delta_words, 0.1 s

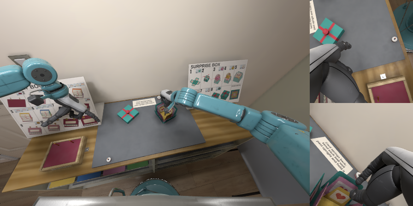R 54 480 394, -8 99 14, -42 -16 89, 5, tips 15 33 124, 15 61 126, 6 44 74. L -349 390 207, -44 76 -47, -66 -63 -40, 96, tips 17 31 114, 27 -143 97, 5 -40 64. Base. Head 0 50. Camera 593, 0 77 64, 100 0 0

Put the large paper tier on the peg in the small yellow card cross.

R right 1 away 1 open 2t501497500i500502499m500500500 L right 0 close 1t500501500i500500500m500500500 B500500500
